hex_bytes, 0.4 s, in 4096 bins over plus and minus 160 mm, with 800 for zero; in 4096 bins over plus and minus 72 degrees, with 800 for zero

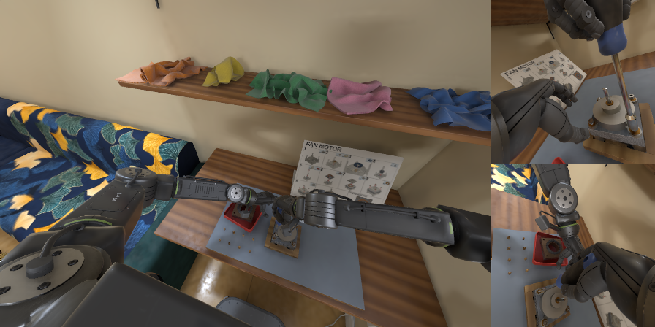R 113 508 250, 0 100 -6, -40 6 92, 21, tips 13 21 104, 21 55 106, 6 56 105, -9 36 47, -18 35 43. L 113 615 329, 42 89 -19, -87 33 -36, 49, tips 13 -8 104, 20 -70 106, 5 -70 105, -8 -34 55, -18 -33 50. Base. Camera 753, 0 71 70, 100 0 0

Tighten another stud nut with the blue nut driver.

8108077BF7EA80B926EC78008008008008008008008008008008008008008008007FC8047FE800800800629800800800800800800800800800800800800800800800800800800
